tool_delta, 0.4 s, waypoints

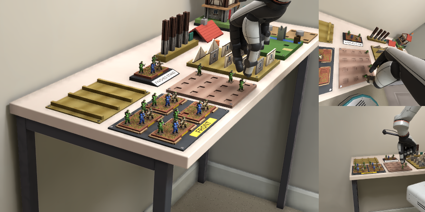R 232 431 1266, 2 100 -4, -37 4 93, 4, tips 21 48 177, 22 84 178, 9 62 105, -14 57 94, -30 56 85. Camera 501, 2 40 92, 100 -5 0

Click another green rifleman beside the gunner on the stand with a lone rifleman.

R501501526500500500501t500500500i500500500m500500500r500500499l500500500
